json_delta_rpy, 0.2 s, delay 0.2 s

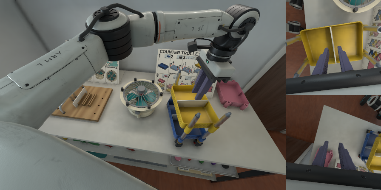R 577 -407 385, 0 0 -100, -42 91 0, 32. L 517 -57 262, 0 0 -100, 91 41 0, 28. Base. Head 23 48. Camera 143 31 598, 62 26 -74, 39 -92 0

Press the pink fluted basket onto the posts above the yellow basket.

{"base": {"forward": 0.0, "left": 0.0, "turn_left": 2.1}}
